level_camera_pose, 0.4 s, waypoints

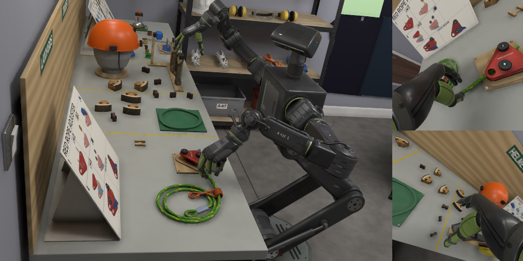R 40 579 1965, 0 100 -1, -100 0 -9, 96, tips 15 -12 123, 21 106 124, 4 106 125, -13 107 122, -28 104 102. L 143 767 1263, 0 100 2, 93 -1 37, 25, tips 15 -27 124, 24 -67 125, 6 -66 125, -10 -41 66, -21 -39 60. Base. Camera 1659, 5 44 90, 99 -12 0
R510645741500600499400500491096t500500500i500500500m500500500r500500500l500500500 L536692566500600502593499537025t500500500i500500500m500500500r500500500l500500500 B500500500

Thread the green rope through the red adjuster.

L538696564501600502592499538025t500499500
